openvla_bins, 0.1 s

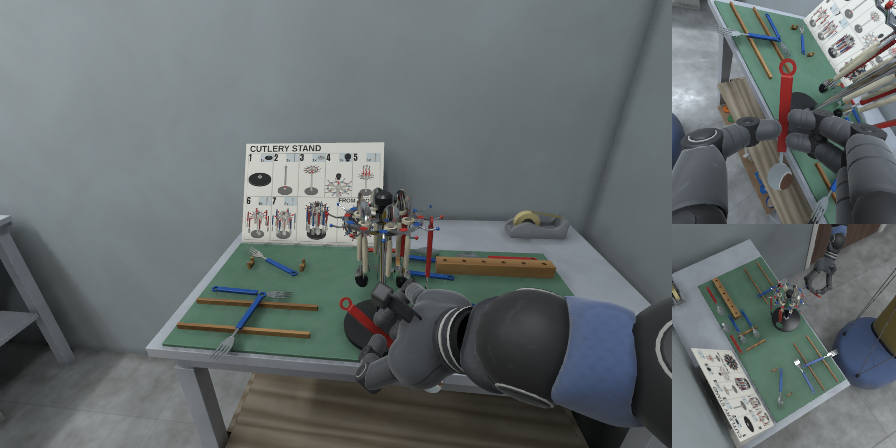R 64 156 488, -29 26 92, 60 -70 39, 5, tips 0 -15 159, 15 13 160, -15 13 160. Base. Camera 504, -5 -89 -44

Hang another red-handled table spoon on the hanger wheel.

140 124 128 141 125 156 0 128 128 128 128 128 128 128 128 128 128 128 128
